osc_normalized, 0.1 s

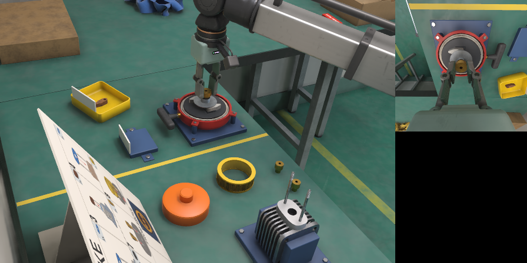R 709 475 91, 0 0 -100, -5 100 0, 23. Base. Camera -43 912 643, 69 -39 -62, -45 -89 6

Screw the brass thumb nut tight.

[0.000, 0.000, 0.000, 0.000, 0.000, -0.327, 0.99, 0.000, 0.000, 0.000]
